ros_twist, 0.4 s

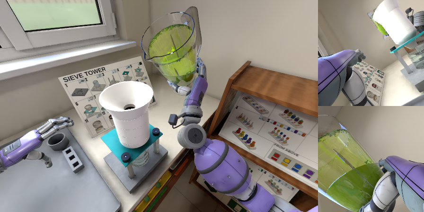R 552 -231 318, 98 12 18, -2 -77 64, 96, tips 18 -6 124, 21 111 119, 1 99 127, -24 90 124. L 529 213 120, 35 -61 -71, -36 61 -71, 96, tips 16 36 106, 21 -130 107, 4 -131 108, -13 -131 105. Base. Head -18 39. Camera 180 -27 506, 74 -24 -63, -31 -95 0

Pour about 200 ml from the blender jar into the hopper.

right_twist: {linear: {x: -0.023, y: 0.035, z: 0.046}, angular: {x: -0.50, y: -0.08, z: 0.01}}
right_gripper: {position: 0.081}
right_thumb: {thumb_x: 0.000, thumb_y: 0.000, thumb_z: 0.000}
right_index: {index_x: 0.000, index_y: 0.000, index_z: 0.000}
right_middle: {middle_x: 0.000, middle_y: 0.000, middle_z: 0.000}
right_ring: {ring_x: 0.000, ring_y: 0.000, ring_z: 0.000}
left_twist: {linear: {x: 0.000, y: 0.000, z: 0.000}, angular: {x: 0.00, y: 0.00, z: 0.00}}
left_gripper: {position: 0.096}
left_thumb: {thumb_x: 0.000, thumb_y: 0.000, thumb_z: 0.000}
left_index: {index_x: 0.000, index_y: 0.000, index_z: 0.000}
left_middle: {middle_x: 0.000, middle_y: 0.000, middle_z: 0.000}
left_ring: {ring_x: 0.000, ring_y: 0.000, ring_z: 0.000}
cmd_vel: {linear: {x: 0.000, y: 0.000}, angular: {z: 0.000}}
head: {pan: 0.00, tilt: 0.00}
